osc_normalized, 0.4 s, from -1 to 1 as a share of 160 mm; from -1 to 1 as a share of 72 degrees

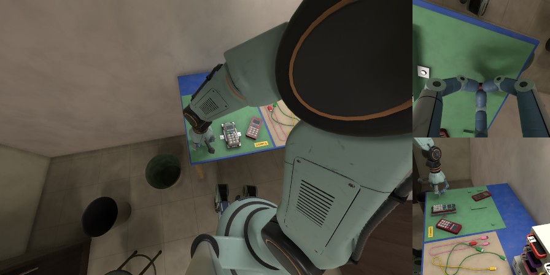R 277 246 22, 2 0 -100, 0 100 0, 7, tips 0 -13 133, 10 5 133, -9 5 133. Base. Camera 35 213 619, 41 2 -91, 5 -100 0

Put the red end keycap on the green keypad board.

[0.079, -0.220, 0.054, -0.023, -0.031, -0.601, 1.00, 0.000, 0.000, 0.000, 0.000, 0.000, 0.000, 0.000, 0.000, 0.000, 0.000, 0.000, 0.000]
